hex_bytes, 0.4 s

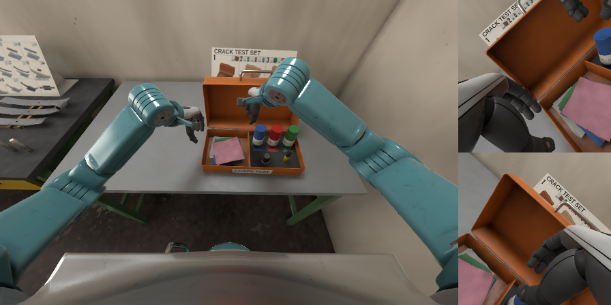R 73 353 405, -10 99 5, -7 -6 100, 29, tips 15 26 124, 21 69 125, 4 71 125. L -110 396 365, 9 100 -1, -18 1 -98, 40, tips 15 -19 124, 21 -75 125, 4 -74 125. Base. Head 0 54. Camera 1398, 0 81 58, 100 0 0

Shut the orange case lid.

7B9A18589701753861A0A8008008008008008008008097F46828E37E07E5746952943800800800800800800800800800800800800800800
